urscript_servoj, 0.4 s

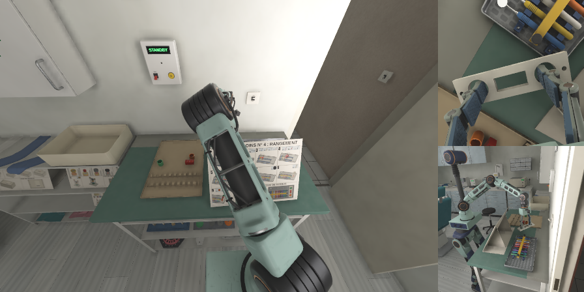R joints -33 53 -43 77 35 60 27, 639 66 107, 7 -5 -100, -65 -76 0, 85. Torso joints 420. Base. Camera 2 132 681, 72 -3 -69, -4 -100 0
servoj([-0.5711, 0.9255, -0.7519, 1.3398, 0.6089, 1.0457, 0.4678])
rq_move(98)
set_torso([0.420])
set_base([0.000, 0.000, 0.0000])

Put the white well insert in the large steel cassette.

servoj([-0.4133, 0.9753, -0.8282, 1.2998, 0.6612, 1.0924, 0.5832])
rq_move(117)
